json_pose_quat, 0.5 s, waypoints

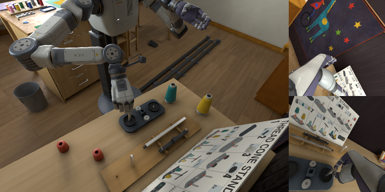R 538 -392 97, 7 -3 -100, 84 -53 7, 0, tips 14 35 124, 16 56 126, 6 44 70, -10 41 62, -22 41 56. L 544 23 348, 62 -78 -2, -76 -61 22, 96, tips 15 12 123, 21 -106 124, 4 -106 125, -13 -107 122, -28 -104 102. Base. Camera 837 -660 601, -44 53 -73, 76 65 2
{"right": {"position": [0.538, -0.392, 0.097], "rotation": [0.028, 0.876, 0.482, 0.024], "gripper": 0.000, "thumb": [0.014, 0.035, 0.124], "index": [0.016, 0.056, 0.126], "middle": [0.006, 0.044, 0.070], "ring": [-0.010, 0.041, 0.062], "little": [-0.022, 0.041, 0.056]}, "left": {"position": [0.544, 0.023, 0.348], "rotation": [0.372, 0.674, -0.237, 0.592], "gripper": 0.096, "thumb": [0.015, 0.012, 0.123], "index": [0.021, -0.106, 0.124], "middle": [0.004, -0.106, 0.125], "ring": [-0.013, -0.107, 0.122], "little": [-0.028, -0.104, 0.102]}, "base": [0.000, 0.000, 0.000]}

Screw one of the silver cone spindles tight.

{"right": {"gripper": 0.006, "thumb": [0.010, 0.032, 0.124], "index": [0.021, 0.060, 0.125], "little": [-0.021, 0.041, 0.055]}}
